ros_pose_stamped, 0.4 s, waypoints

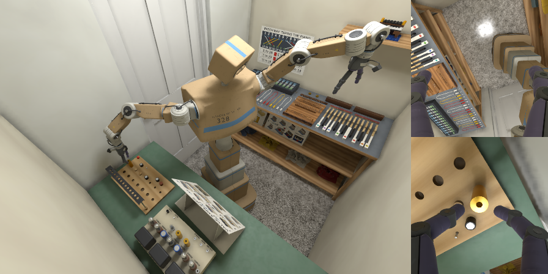R -236 -667 108, 0 0 -100, -96 28 0, 38, tips 0 -28 146, 0 27 147. L 387 436 647, 0 0 -100, 0 -100 0, 126, tips 0 75 146, 0 -74 147. Base. Camera 798 -489 1227, -61 27 -74, 47 88 -7
right_pose: {position: {x: -0.2359, y: -0.6674, z: 0.1081}, orientation: {x: -0.599, y: 0.800, z: -0.001, w: 0.001}}
right_gripper: {position: 0.0385}
right_thumb: {thumb_x: 0.0000, thumb_y: -0.0280, thumb_z: 0.1461}
right_index: {index_x: 0.0000, index_y: 0.0271, index_z: 0.1466}
left_pose: {position: {x: 0.3867, y: 0.4363, z: 0.6471}, orientation: {x: -1.000, y: 0.001, z: -0.001, w: 0.001}}
left_gripper: {position: 0.1261}
left_thumb: {thumb_x: 0.0000, thumb_y: 0.0746, thumb_z: 0.1460}
left_index: {index_x: 0.0000, index_y: -0.0741, index_z: 0.1465}
base: {forward: 0.0000, left: 0.0000, turn_left: 0.000}

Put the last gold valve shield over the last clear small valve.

right_pose: {position: {x: -0.2354, y: -0.6684, z: 0.0837}, orientation: {x: -0.600, y: 0.800, z: -0.001, w: 0.001}}
right_gripper: {position: 0.0281}
right_thumb: {thumb_x: 0.0000, thumb_y: -0.0230, thumb_z: 0.1461}
right_index: {index_x: 0.0000, index_y: 0.0221, index_z: 0.1466}
left_pose: {position: {x: 0.3866, y: 0.4360, z: 0.6472}, orientation: {x: -1.000, y: 0.001, z: 0.000, w: 0.000}}
base: {forward: 0.0001, left: 0.0000, turn_left: 0.000}
